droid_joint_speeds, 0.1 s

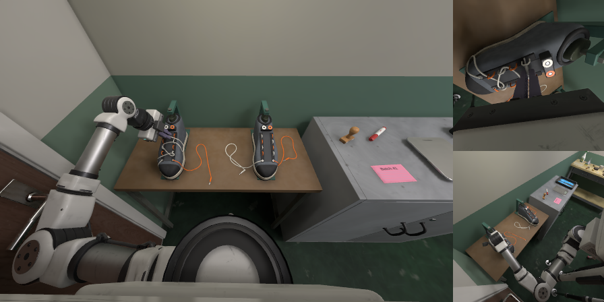R joints -89 78 73 104 88 83 -90, 707 261 143, 38 -27 -89, 89 -15 43, 5. Torso joints 617. Base. Camera 247 1 603, 63 1 -77, 1 -100 0

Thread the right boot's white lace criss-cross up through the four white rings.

[0.00, 0.19, 0.23, 0.34, 0.72, -0.12, -1.06, 1.00, 0.000, 0.000, 0.000, 0.00]
